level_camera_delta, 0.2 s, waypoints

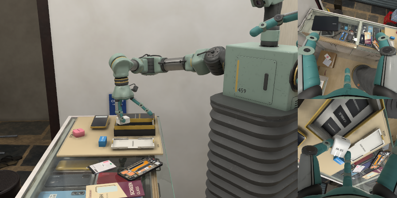R -106 453 1216, 7 99 -8, 41 -10 -91, 98, tips 0 -47 148, 98 56 127, -9 6 148. L 276 81 601, -75 65 -16, -53 -43 73, 142, tips 0 82 147, 71 -41 147, -71 -41 147. Base. Camera 552, 0 29 96, 100 0 0

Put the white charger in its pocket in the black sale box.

R557502527502540494485t500505500i500501500m502495498 L500500500 B500500500
